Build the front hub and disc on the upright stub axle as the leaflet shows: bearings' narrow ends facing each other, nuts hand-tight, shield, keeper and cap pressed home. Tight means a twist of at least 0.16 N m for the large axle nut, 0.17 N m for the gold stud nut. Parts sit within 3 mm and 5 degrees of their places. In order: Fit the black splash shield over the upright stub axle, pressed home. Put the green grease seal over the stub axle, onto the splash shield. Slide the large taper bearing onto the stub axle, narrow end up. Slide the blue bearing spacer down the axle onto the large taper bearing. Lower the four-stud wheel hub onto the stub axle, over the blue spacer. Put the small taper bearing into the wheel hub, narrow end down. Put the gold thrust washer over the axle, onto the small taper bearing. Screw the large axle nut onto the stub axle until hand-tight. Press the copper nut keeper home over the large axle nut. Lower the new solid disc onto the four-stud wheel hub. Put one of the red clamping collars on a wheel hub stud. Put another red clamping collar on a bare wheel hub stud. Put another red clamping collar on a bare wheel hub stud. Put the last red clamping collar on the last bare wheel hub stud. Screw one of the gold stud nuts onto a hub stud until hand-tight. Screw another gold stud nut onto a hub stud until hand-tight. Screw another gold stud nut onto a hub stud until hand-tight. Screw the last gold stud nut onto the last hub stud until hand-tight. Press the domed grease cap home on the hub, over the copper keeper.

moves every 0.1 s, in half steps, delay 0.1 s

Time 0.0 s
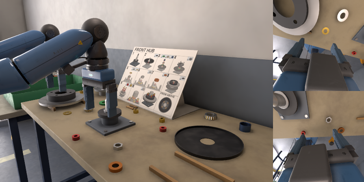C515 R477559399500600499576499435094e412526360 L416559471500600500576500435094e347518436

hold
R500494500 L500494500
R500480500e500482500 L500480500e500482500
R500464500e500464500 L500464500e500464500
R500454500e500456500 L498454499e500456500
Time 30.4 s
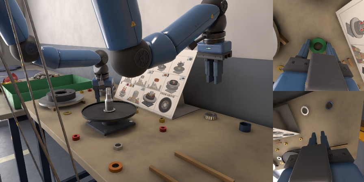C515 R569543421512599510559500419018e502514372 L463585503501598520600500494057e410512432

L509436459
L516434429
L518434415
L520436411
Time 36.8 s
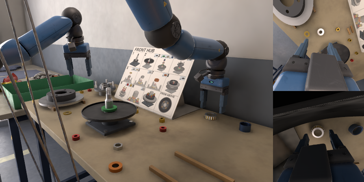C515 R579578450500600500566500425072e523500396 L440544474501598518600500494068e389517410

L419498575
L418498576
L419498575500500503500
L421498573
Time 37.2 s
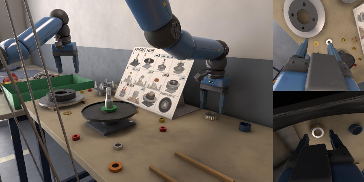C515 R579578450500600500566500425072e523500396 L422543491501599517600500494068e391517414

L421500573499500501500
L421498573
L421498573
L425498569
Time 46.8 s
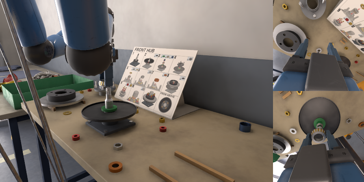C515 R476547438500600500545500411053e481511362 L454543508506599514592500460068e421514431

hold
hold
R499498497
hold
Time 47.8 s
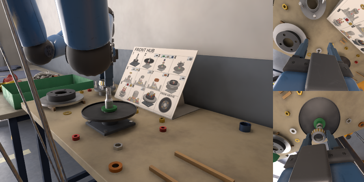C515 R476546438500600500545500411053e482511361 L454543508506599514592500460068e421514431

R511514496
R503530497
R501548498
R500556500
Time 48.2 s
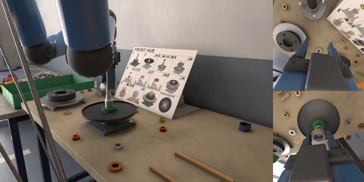C515 R478550437500600500545500411053e482512360 L454543508506599514592500460068e421514431

R498546499
R498530499
R500518500
R500510500
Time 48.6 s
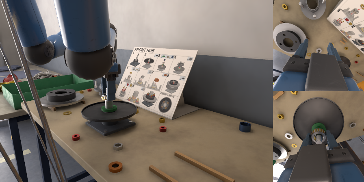C515 R478561437500600500545500411053e482513358 L454543508506599514592500460068e421514431

R501508498
R501510498
R500514500
R500518500
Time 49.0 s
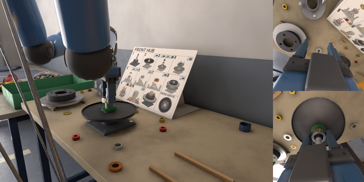C515 R478563437500600500545500411053e482513358 L454543508506599514592500460068e421514431

R498520499
R498518499
R500514500
R500510500
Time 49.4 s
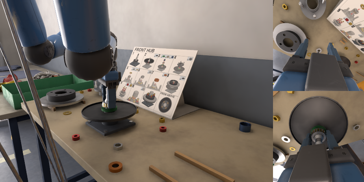C515 R478568437500600500545500411053e482513357 L454543508506599514592500460068e421514431

hold
hold
R498500499500500500511
hold
hold
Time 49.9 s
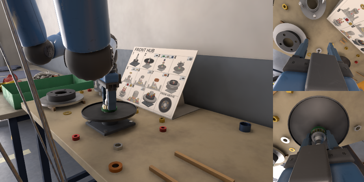C515 R478569437500600500545500411053e482513357 L454543508506599514592500460068e421514431

hold
hold
R500500500
hold
hold
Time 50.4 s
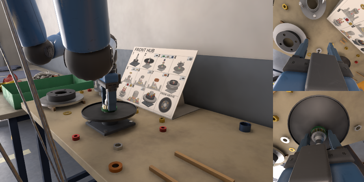C515 R478569437500600500545500411064e482513357 L454543508506599514592500460068e421514431

hold
R501466498
R503430499501500498491
R516412498502496496500
R537410496502492495500
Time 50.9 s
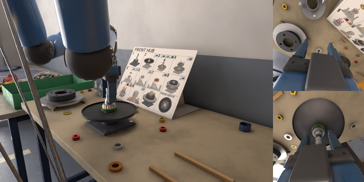C515 R478559437501600501545500411064e482513357 L454543508506599514592500460068e421514431

R567432492503490493500
R593462488504488491500
R604492487505488489500
R607512486507488490500
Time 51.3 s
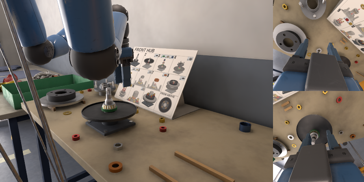C515 R497547435507600505553500415055e486513356 L454543508506599514592500460068e421514431

R607522486507486490500
R606528488507486490500
R606530488507488490500
R606530488507488490500
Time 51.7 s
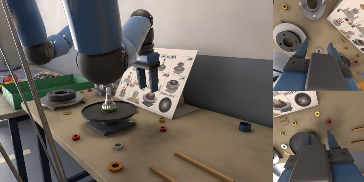C515 R521552432512599511561501421055e491514352 L454543508506599514592500460068e421514431

R606530488507488490500
R606528488507488490500
R606528488508488491500
R606530488508488491500
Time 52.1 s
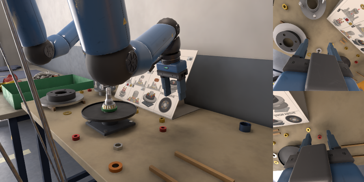C515 R544559429517597517569501427055e495514350 L454543508506599514592500460068e421514431

R605528489508488491500
R605528489508488491500
R604528487508488492500
R604528487508488492500
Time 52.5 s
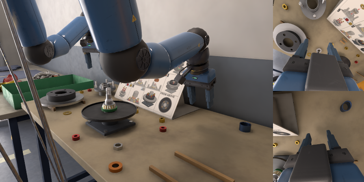C515 R567565426521595524575500434055e503512352 L454543508506599514592500460068e421514431

R605528489510488491500
R605528489510488491500
R597524488508488492500
R585522489507490494500
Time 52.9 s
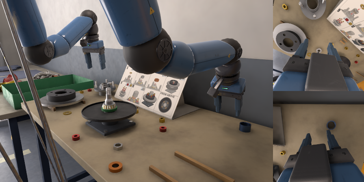C515 R587571424522592531581501441055e512509354 L454543508506599514592500460068e421514431

R567516492506494496500
R546510494
R523504497
R506502501501500498500
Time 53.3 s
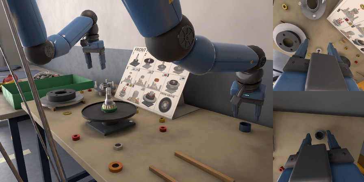C515 R600574423523591535583501444055e523503357 L454543508506599514592500460068e421514431

hold
hold
R500522500
R502544501
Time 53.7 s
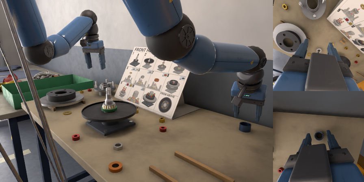C515 R600576423523590536583500444055e524503357 L454543508506599514592500460068e421514431

R501546503
R501534503
R500516500
hold
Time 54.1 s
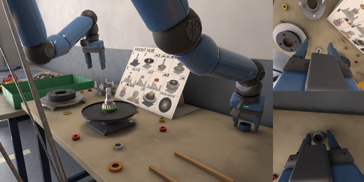C515 R601584423523591536583500444055e527500359 L454543508506599514592500460068e421514431

hold
R498500499500500500460
R500500500500500500460
R500500500500500500460
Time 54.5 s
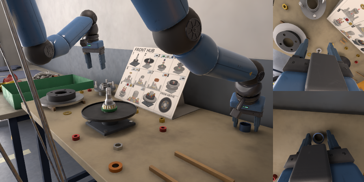C515 R600584423523590536583500444046e527500359 L454543508506599514592500460068e421514431

R500500500500500500460
R500500500500500500490
R500500500500500500490
R500500500500500500490
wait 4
R496476500500498500500
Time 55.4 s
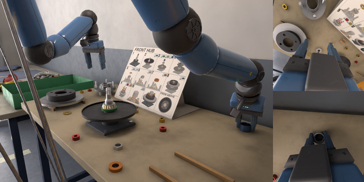C515 R600584423524590536583500444036e527500359 L454543508506599514592500460068e421514431

R487454501500496500500
R456450507500490500500
R421456511500484500500
R403464512500482500500
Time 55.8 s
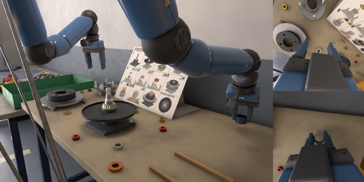C515 R591574424521591537587500450036e517507354 L454543508506599514592500460068e421514431

R400468515500482500500
R400470515502482501500
R400470515501480503500
R398470514499480502500
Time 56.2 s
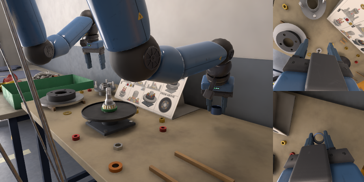C515 R569567427516590539593500463036e503513348 L454543508506599514592500460068e421514431

R398470514500480500500
R398470514500480500500
R398468514501480503500
R400468515501480503500
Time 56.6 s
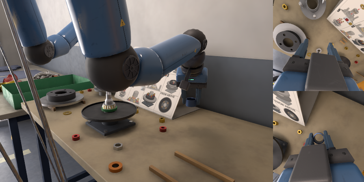C515 R547560430510591541597500477036e494516342 L454543508506599514592500460068e421514431

R400470515500480500500
R398470514500482500500
R399470512499482502500
R399470512499480502500
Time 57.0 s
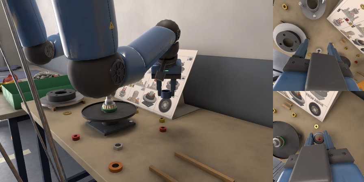C515 R528554433506591542599499488036e489517339 L454543508506599514592500460068e421514431

R398468514501480503500
R398468514502480501500
R398470514500480500500
R398476514499480502500
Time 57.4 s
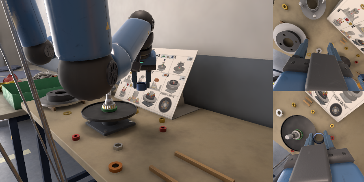C515 R503547436499591542600499505036e485517337 L454543508506599514592500460068e421514431

R398482514499480502500
R405490513501482503500
R417498510501486503500
R438504508500490500500
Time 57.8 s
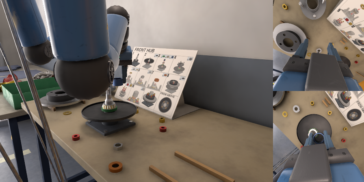C515 R485544438493591542599500516036e484517338 L454543508506599514592500460068e421514431

R458504506
R479502502
hold
R500500500
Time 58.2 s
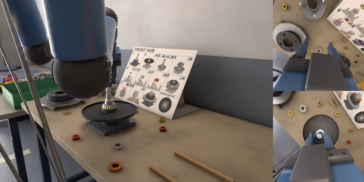C515 R477545439492591542598500520036e483517338 L454543508506599514592500460068e421514431

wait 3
R500500500
hold
R502500501
hold
hold
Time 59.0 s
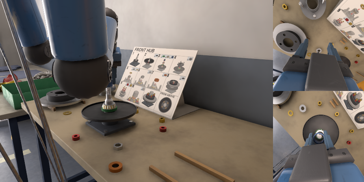C515 R477545439492591542598500520036e483517339 L454543508506599514592500460068e421514431

hold
R499510502
R501522503
R502540501
R502554501
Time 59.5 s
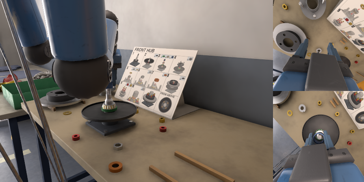C515 R477549440492591542598500520036e483517338 L454543508506599514592500460068e421514431

R500548500
R500532500
R498518499
R498512499
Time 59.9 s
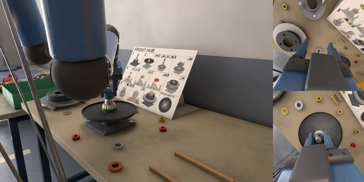C515 R477558440492591542598500520036e483517336 L454543508506599514592500460068e421514431

R501512498
R500512500
R499514502
R501510503
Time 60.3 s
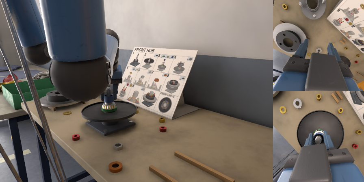C515 R477561439492591542598500520036e483517336 L454543508506599514592500460068e421514431

hold
R499500502
hold
hold
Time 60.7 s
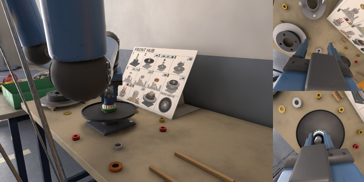C515 R477562439492591541598500520036e483517336 L454543508506599514592500460068e421514431

R501500503502500501511
hold
hold
hold
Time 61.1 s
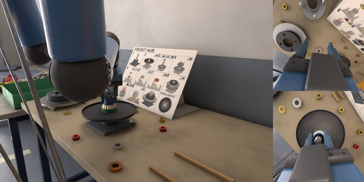C515 R477562439492590542598500520038e483517335 L454542508506599514592500460068e421514431

hold
hold
hold
hold
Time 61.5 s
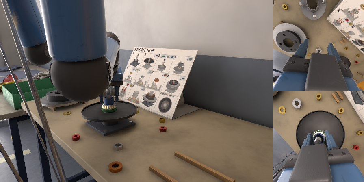C515 R478562440492590542598500520047e483517335 L454543508506599514592500460068e421514431

hold
R501466498498504499500
R504432495498508499500
R522420484496518500500
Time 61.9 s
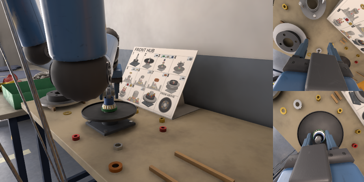C515 R478555439493591542599500517047e483517336 L454543508506599514592500460068e421514431

R544426469494528499500
R567452453494532499500
R584480438494534499500
R591494433493534501500
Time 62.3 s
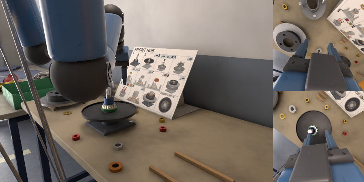C515 R491544429502592538600500494047e484517332 L454543508506599514592500460068e421514431

R592498434493534501500
R592500434493534501500
R591500433493534501500
R591500433491534500500
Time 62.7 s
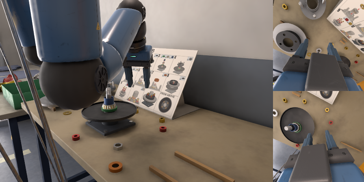C515 R512543415509594532595501469047e482517325 L454543508506599514592500460068e421514431

R590500435493534501500
R591500433493536501500
R590500430493534501500
R589498432495534502500
